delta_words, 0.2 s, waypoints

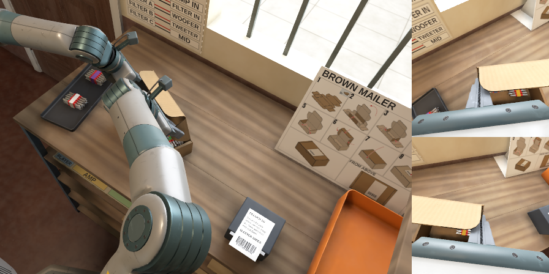R -4 756 511, 45 85 27, 52 0 -86, 2. L -107 756 674, 44 85 29, 55 0 -83, 2. Base. Camera 888, 8 83 55, 100 -10 0

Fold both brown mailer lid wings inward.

R left 14 down 17 near 9 tipaway 8 tipright 13 close 2 L left 13 down 16 near 10 tipaway 8 tipright 12 close 1 B500500500
